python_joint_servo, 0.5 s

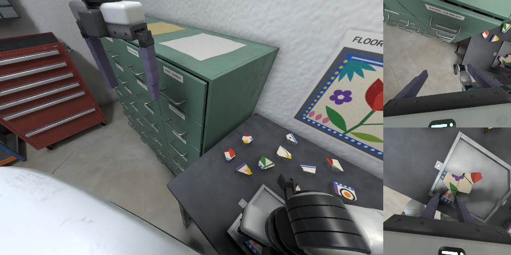R joints 72 32 -90 140 -107 95 111, 238 -97 36, 0 0 -100, -6 -100 0, 48. L joints -16 131 36 107 131 -91 36, 374 303 312, 0 0 -100, 0 -100 0, 128. Torso joints 330. Base. Camera 143 33 500, 63 29 -72, 41 -91 0
right.servo_j([1.261, 0.559, -1.570, 2.450, -1.865, 1.665, 1.939])
right.gripper.move(0.048)
left.servo_j([-0.277, 2.282, 0.631, 1.872, 2.294, -1.583, 0.634])
left.gripper.move(0.128)
torso.move(0.330)
base.move(0.000, 0.000, 0.000)

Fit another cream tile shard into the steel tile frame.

right.gripper.move(0.063)
